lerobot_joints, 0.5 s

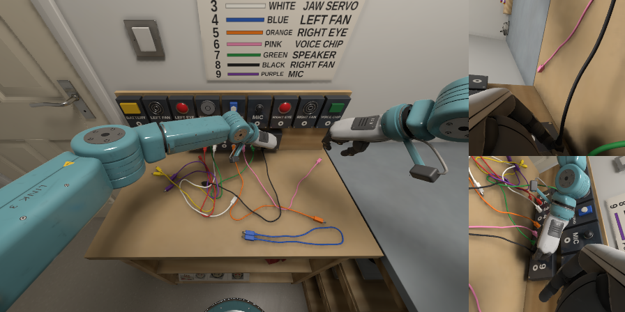R joints 113 75 -94 129 75 -56 -4, 489 -271 196, 34 -24 -91, 57 82 0, 12, tips 15 28 124, 16 66 125, 6 43 74. L joints 91 1 -97 59 77 -30 -40, 646 -109 60, 58 -2 -81, 3 100 -1, 0, tips 17 -38 124, 16 -59 125, 6 -36 72. Torso joints 239. Base. Head 0 46. Camera 175 0 494, 70 0 -72, 0 -100 0
{"right_j1.pos": 112.6, "right_j2.pos": 75.3, "right_j3.pos": -93.7, "right_j4.pos": 129.1, "right_j5.pos": 74.7, "right_j6.pos": -56.5, "right_j7.pos": -3.7, "right_grip.pos": 12, "right_thumb_x.pos": 15.2, "right_thumb_y.pos": 27.8, "right_thumb_z.pos": 124.4, "right_index_x.pos": 15.6, "right_index_y.pos": 65.9, "right_index_z.pos": 125.5, "right_middle_x.pos": 6.2, "right_middle_y.pos": 43.4, "right_middle_z.pos": 74.0, "left_j1.pos": 90.8, "left_j2.pos": 1.4, "left_j3.pos": -96.6, "left_j4.pos": 59.3, "left_j5.pos": 77.5, "left_j6.pos": -29.5, "left_j7.pos": -40.0, "left_grip.pos": 0, "left_thumb_x.pos": 16.9, "left_thumb_y.pos": -38.3, "left_thumb_z.pos": 123.7, "left_index_x.pos": 15.7, "left_index_y.pos": -58.6, "left_index_z.pos": 125.2, "left_middle_x.pos": 5.8, "left_middle_y.pos": -36.1, "left_middle_z.pos": 71.9, "t1.pos": 238.6, "forward.pos": 0.0, "left.pos": 0.0, "turn_left.pos": 0.0, "pan.pos": 0.0, "tilt.pos": 45.9}

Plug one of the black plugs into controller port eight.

{"right_j1.pos": 112.6, "right_j2.pos": 75.1, "right_j3.pos": -93.6, "right_j4.pos": 128.9, "right_j5.pos": 74.7, "right_j6.pos": -56.5, "right_j7.pos": -3.7, "right_grip.pos": 12, "right_thumb_x.pos": 15.4, "right_thumb_y.pos": 28.0, "right_thumb_z.pos": 124.4, "right_index_x.pos": 15.5, "right_index_y.pos": 65.6, "right_index_z.pos": 125.5, "right_middle_x.pos": 6.1, "right_middle_y.pos": 43.0, "right_middle_z.pos": 73.6, "left_j1.pos": 91.9, "left_j2.pos": 0.0, "left_j3.pos": -99.3, "left_j4.pos": 57.3, "left_j5.pos": 75.7, "left_j6.pos": -28.5, "left_j7.pos": -35.5, "left_grip.pos": 0, "left_thumb_x.pos": 19.0, "left_thumb_y.pos": -64.3, "left_thumb_z.pos": 111.4, "left_index_x.pos": 21.5, "left_index_y.pos": -31.3, "left_index_z.pos": 111.9, "left_middle_x.pos": 5.8, "left_middle_y.pos": -36.3, "left_middle_z.pos": 71.1, "t1.pos": 238.1, "forward.pos": 0.2, "left.pos": 0.1, "turn_left.pos": 0.0, "pan.pos": 0.1, "tilt.pos": 45.9}
